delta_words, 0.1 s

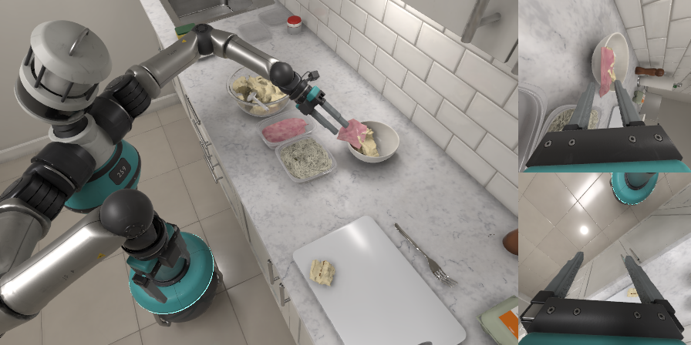R -213 619 245, 0 100 0, 35 0 94, 80. L 182 722 722, 72 57 -40, 51 -82 -27, 37. Camera 812, -6 79 62, 100 8 0

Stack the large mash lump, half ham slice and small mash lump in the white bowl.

L right 7 down 7 near 5
